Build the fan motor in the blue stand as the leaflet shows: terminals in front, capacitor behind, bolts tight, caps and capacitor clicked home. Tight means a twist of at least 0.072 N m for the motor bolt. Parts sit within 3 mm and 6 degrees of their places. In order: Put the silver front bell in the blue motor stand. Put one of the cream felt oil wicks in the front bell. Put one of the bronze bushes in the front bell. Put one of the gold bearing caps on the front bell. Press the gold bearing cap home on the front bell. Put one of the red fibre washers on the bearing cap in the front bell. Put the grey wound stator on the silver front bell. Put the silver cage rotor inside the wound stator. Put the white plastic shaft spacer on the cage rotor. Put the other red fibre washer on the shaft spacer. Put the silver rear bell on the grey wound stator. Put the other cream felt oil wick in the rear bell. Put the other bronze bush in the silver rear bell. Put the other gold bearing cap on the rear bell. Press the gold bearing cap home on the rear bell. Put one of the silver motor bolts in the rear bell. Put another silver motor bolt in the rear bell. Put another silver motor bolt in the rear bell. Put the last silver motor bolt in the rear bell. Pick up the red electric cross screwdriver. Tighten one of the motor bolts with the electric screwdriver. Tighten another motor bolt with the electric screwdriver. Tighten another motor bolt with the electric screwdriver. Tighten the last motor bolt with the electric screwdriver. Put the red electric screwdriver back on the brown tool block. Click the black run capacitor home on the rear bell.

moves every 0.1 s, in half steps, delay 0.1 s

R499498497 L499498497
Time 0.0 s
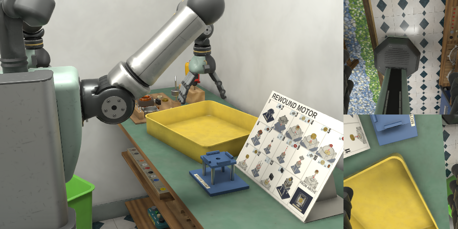C519 R524611629500600499402500482126t500425645i523574647m500574647r477574647e521526555 L387599617499600500598501518126t500576645i523426647m500426647r477426647e324516574

R499494497 L498496496
R498484496e500488504 L498486496e502488501
R497472498e501474503 L498472496e501474503
R497462498e500462504 L499462497e502462504
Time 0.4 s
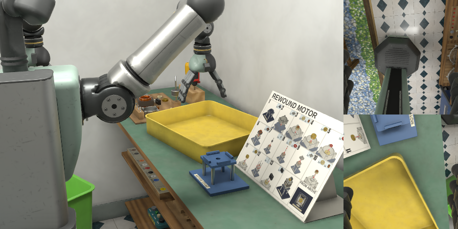C519 R524608629500600499402500482126t500425645i523574647m500574647r477574647e521523555 L387595617499600500598501518126t500576645i523426647m500426647r477426647e325513573

R498452496e498456503 L499454497e504458500
R499446497e496454502 L498446499e506454497
R499446497e496456502 L497448498e504456498
R499456497e500458504 L498456496e502460501
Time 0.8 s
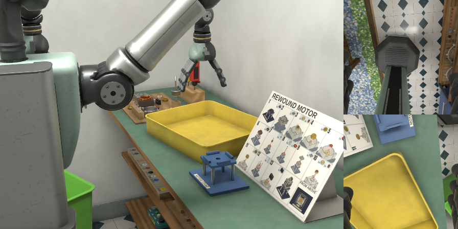C519 R524597629500600499402500482126t500425645i523574647m500574647r477574647e520513555 L387585617499600500598501518126t500576645i523426647m500426647r477426647e325503573

R497460498e500460504 L498460496e502460504
R497458498e500460504 L499458497e503460502
R498456496e500460504 L499458497e503460502
R499456497e501460503 L499458497e503460502
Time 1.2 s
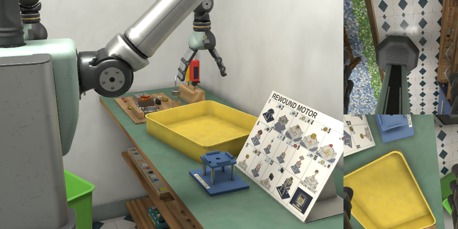C519 R524588629500600499402500482126t500425645i523574647m500574647r477574647e520504555 L387576617499600500598501518126t500576645i523426647m500426647r477426647e325495573

R499458497e500460504 L498458496e503460502
R498460496e500462504 L497462498e501462503
R498458496e500460504 L497460498e502460501
R498456496e500460504 L498458496e503460502
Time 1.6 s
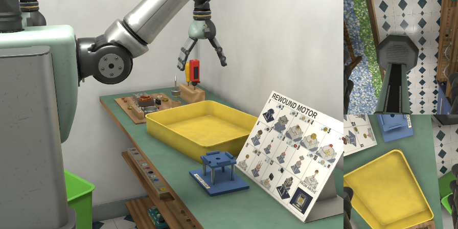C519 R524580629500600499402500482126t500425645i523574647m500574647r477574647e521495555 L387567617499600500598501518126t500576645i523426647m500426647r477426647e325486573

R499458497e500460504 L499458497e503460502
R498462496e501462505 L499462497e502462504
R497468498e504464505 L499468497e500464507
R498478499e504474505 L498480496e500474507
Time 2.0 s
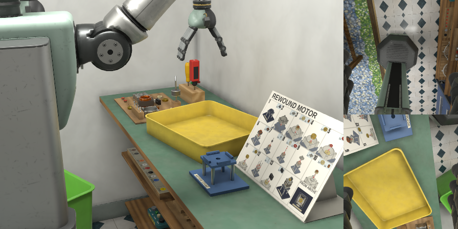C519 R523571629500600499402500482126t500425645i523574647m500574647r477574647e521487555 L387559617499600500598501518126t500576645i523426647m500426647r477426647e325477573

R499492497
hold
hold
hold
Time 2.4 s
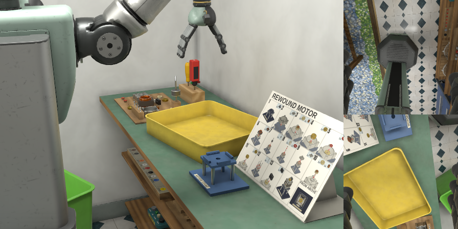C519 R524571629500600499402500482126t500425645i523574647m500574647r477574647e521485555 L387559617499600500598501518126t500576645i523426647m500426647r477426647e324476574

hold
R498496496
B502501496
B505503490
B508505483
B512507477
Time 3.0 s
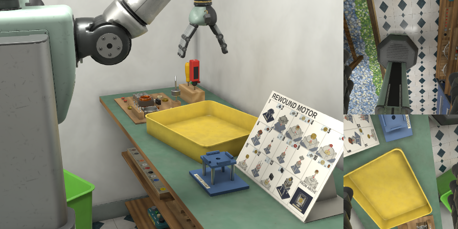C519 R525571628500600499401500484126t500425645i523574647m500574647r477574647e521485553 L388558618499600500599501516126t500576645i523426647m500426647r477426647e325476577

B515509470
B518511465
B520512459
B523513453
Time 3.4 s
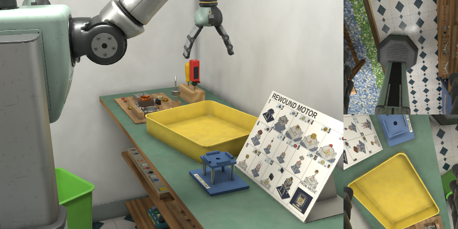C519 R530571622500600499400500493126t500425645i523574647m500574647r477574647e518485547 L393559625499600500600501507126t500576645i523426647m500426647r477426647e326476592

B525514449
B528517443
B531519437
B532521433
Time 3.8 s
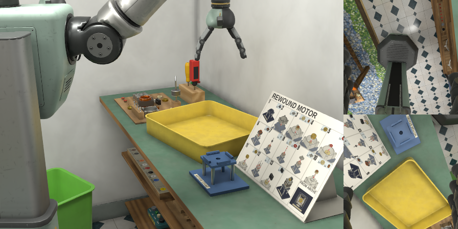C519 R540572612499600498400499510126t500425645i523574647m500574647r477574647e514485536 L405559638498600500600502491126t500576645i523426647m500426647r477426647e330476615

B533522431
B535522427
B538522423
B539522422
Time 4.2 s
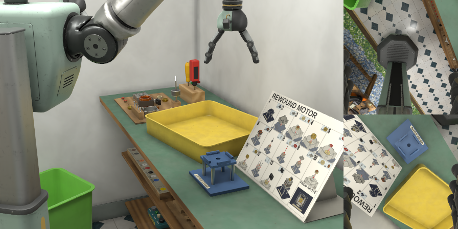C519 R544570594500600499405500530126t500425645i523574647m500574647r477574647e503485522 L418558648499600501595501469126t500576645i523426647m500426647r477426647e337475643

B541522417
B542522417
B543522418
B543523416
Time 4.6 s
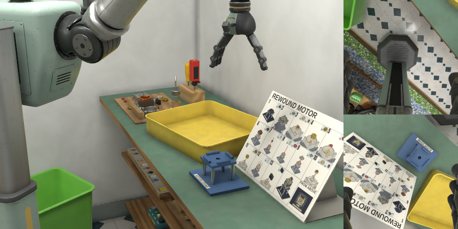C519 R546570572499600499415500553126t500425645i523574647m500574647r477574647e490485515 L437558656500600501585501447126t500576645i523426647m500426647r477426647e360475671

B544523415
R520512505 B544522415
B546521415
B546520415
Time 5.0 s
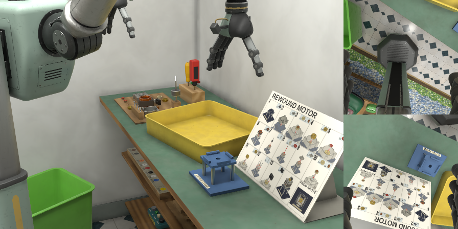C519 R542570552499600499432500573126t500425645i523574647m500574647r477574647e479485513 L458558660500600501568501427126t500576645i523426647m500426647r477426647e394476691

B544520418
L488494497 B540521422
B538521425
B536520428
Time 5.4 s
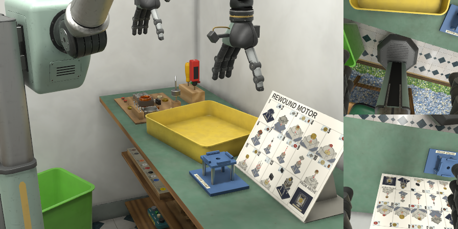C519 R538571532498600500451499587126t500425645i523574647m500574647r477574647e464485510 L483559658499600501549501413126t500576645i523426647m500426647r477426647e425476704

B535519430
B532518435
B531517440
B528516444
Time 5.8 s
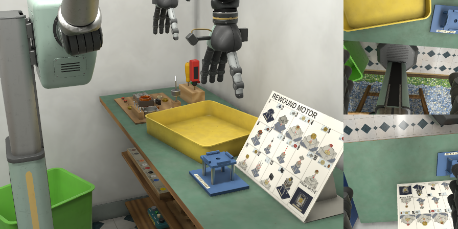C519 R529571518499600500471500596126t500425645i523574647m500574647r477574647e453485512 L500559652500600501529501404126t500576645i523426647m500426647r477426647e453476709

B526514448
B522513454
B520511460
B517510466
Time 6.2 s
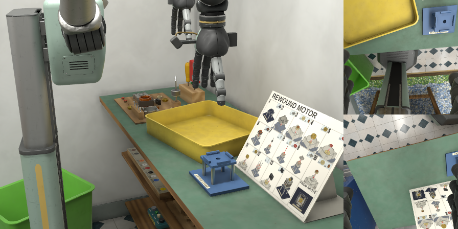C519 R519571508499600500485500599126t500425645i523574647m500574647r477574647e444485514 L512558645500600501515501401126t500576645i523426647m500426647r477426647e473476709

B514508472
B511507477
B508505484
B505503490
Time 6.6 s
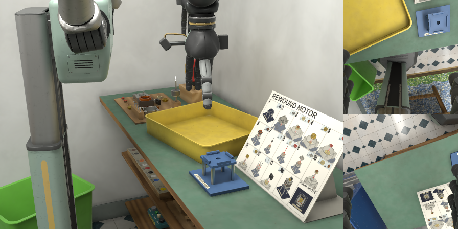C519 R514571504499600500493500600126t500425645i523574647m500574647r477574647e440485515 L518559641500600501507501400126t500576645i523426647m500426647r477426647e483476708

hold
hold
hold
hold
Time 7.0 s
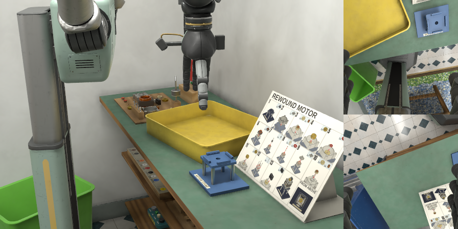C519 R513571503499600500494500600126t500425645i523574647m500574647r477574647e440485515 L518558640500600501505501400126t500576645i523426647m500426647r477426647e483476708

hold
L499510521500494500500t500498500i500502500m500502500r500502500
L502522540500486500500t500494500i500506500m500506500r500506500
L505536563500476500500t500491500i500509500m500509500r500509500
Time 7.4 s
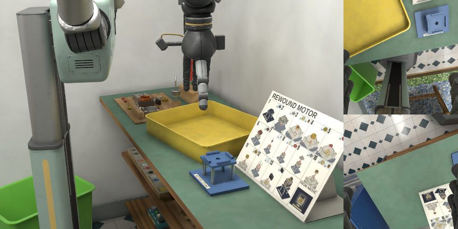C519 R514571503499600500494500600126t500425645i523574647m500574647r477574647e440485515 L519560643500600501509501400126t500575645i523427647m500427647r477427647e484477712

L506546580500466500500t500490500i500510500m500510500r500510500
L507554595500456500500t500490500i500510500m500510500r500510500
L509560603500448500500t500492500i500510500m500510500r500510500
L509564607500440500500t500493500i500511500m500511500r500511500e498544582
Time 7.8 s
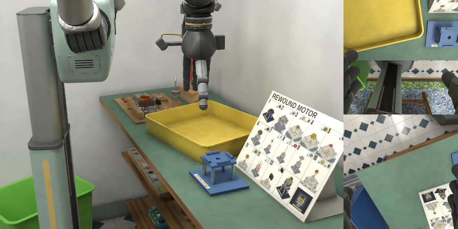C519 R513571504499600500494500600126t500425645i523574647m500574647r477574647e440485515 L521571661500600501536501407106t500563645i523440647m500440647r477440647e487485729

L506564604500436500500t500494500i500504500m500504500r500504500e491542578
L500562602501432498500t500493500i500504500m500504500r500504500
L496560597501432498500t500497500
L493558591500434500500t500487501i500510500m500510500r500510500
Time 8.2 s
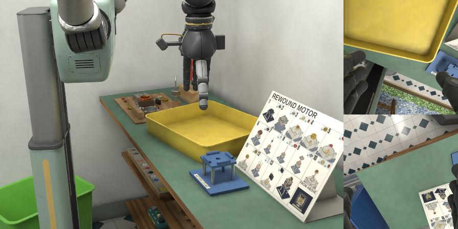C519 R513571504499600500494500600126t500425645i523574647m500574647r477574647e440485515 L522585683500600500576500435091t500556646i523447647m500447647r477447647e484495746

L491558590502434501500t500502499i500502500m500502500r500502500
L486556587502432501500t500500499e473544558
L481556584500432500500t500501499e467544557
L477556582501432498500
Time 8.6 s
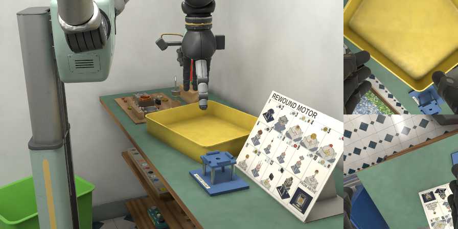C519 R514571504499600500494500600126t500425645i523574647m500574647r477574647e440485515 L520598701499600500598501480086t500554645i523450647m500450647r477450647e477506760

L474556580501434498500
L472554576500434500500t500499500
L467556576500434500500
L463558575502432501500e447550543
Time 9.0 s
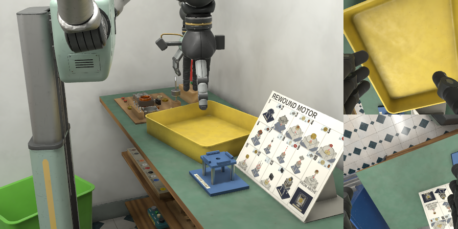C519 R513571504499600500494500600126t500425645i523574647m500574647r477574647e440485515 L514610718500600499595501530085t500553645i523450647m500450647r477450647e467519772

L460556572502434501500e442548540
L456556571501434498500e435558536
L451556571501434498500e427560534
L446560573500432500500e416570532
